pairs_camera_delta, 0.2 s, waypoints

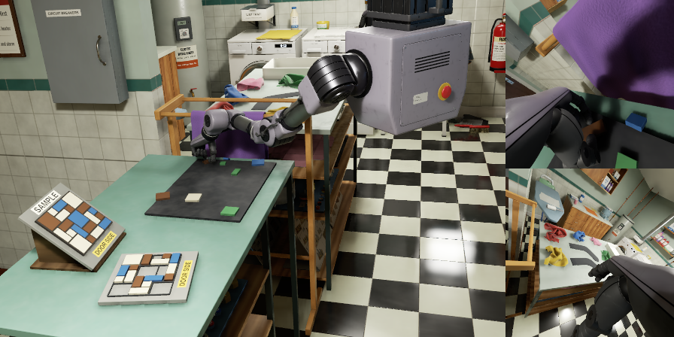R 469 -529 2143, 7 92 39, -51 -30 80, 96, tips 15 -12 123, 26 105 124, 5 106 125, -16 106 122, -40 102 103. L -174 -26 2074, 6 92 39, 63 27 -73, 8, tips 15 -28 108, 22 -59 110, 5 -43 70, -11 -40 62, -27 -38 56. Base. Camera 783, -7 -92 -39

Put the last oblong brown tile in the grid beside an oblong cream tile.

R: position x=+0 y=+0 z=+0 thumb thumb_x=+0 thumb_y=+0 thumb_z=+0 | L: position x=+0 y=-4 z=-2 grip=-8 thumb thumb_x=+1 thumb_y=-8 thumb_z=-2 index index_x=+0 index_y=+7 index_z=-3 middle middle_x=+0 middle_y=+0 middle_z=-3 ring ring_x=+0 ring_y=+0 ring_z=-3 little little_x=+0 little_y=+0 little_z=-1 | base forward=+0 left=+0 turn_left=+0.0
